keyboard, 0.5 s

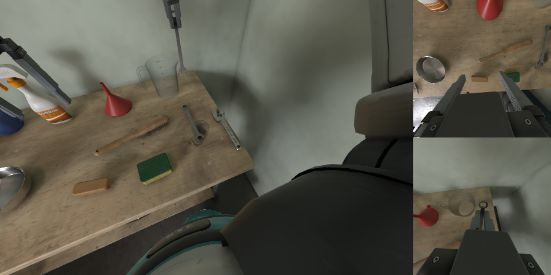R -91 148 501, -6 84 54, 99 -2 15, 8. L -349 200 216, 0 100 0, 92 0 39, 80. Camera 434, 0 83 55, 100 0 0

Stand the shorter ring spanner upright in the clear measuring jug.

R> a60 r26 w60 i21 e3 j3 x8
